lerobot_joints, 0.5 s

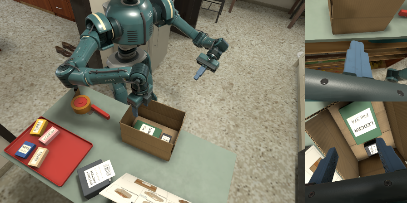R joints 88 52 -73 94 90 -104 27, 489 -283 242, 2 1 -100, -26 97 0, 64. L joints 51 34 -34 96 -85 76 -39, 508 68 247, 10 -84 -54, -99 -12 0, 0. Torso joints 476. Base. Camera 858 -570 893, -45 43 -79, 64 77 6
{"right_j1.pos": 88.1, "right_j2.pos": 52.2, "right_j3.pos": -73.2, "right_j4.pos": 94.1, "right_j5.pos": 89.5, "right_j6.pos": -104.1, "right_j7.pos": 26.6, "right_grip.pos": 58, "left_j1.pos": 51.0, "left_j2.pos": 33.6, "left_j3.pos": -34.3, "left_j4.pos": 96.5, "left_j5.pos": -84.8, "left_j6.pos": 75.8, "left_j7.pos": -39.4, "left_grip.pos": 0, "t1.pos": 476.3, "forward.pos": 0.0, "left.pos": 0.0, "turn_left.pos": 0.0}

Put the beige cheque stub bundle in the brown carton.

{"right_j1.pos": 83.5, "right_j2.pos": 79.0, "right_j3.pos": -70.2, "right_j4.pos": 113.3, "right_j5.pos": 94.5, "right_j6.pos": -101.9, "right_j7.pos": 35.0, "right_grip.pos": 54, "left_j1.pos": 51.0, "left_j2.pos": 33.6, "left_j3.pos": -34.3, "left_j4.pos": 96.5, "left_j5.pos": -84.9, "left_j6.pos": 75.8, "left_j7.pos": -39.4, "left_grip.pos": 0, "t1.pos": 476.2, "forward.pos": 0.1, "left.pos": 0.2, "turn_left.pos": 0.0}
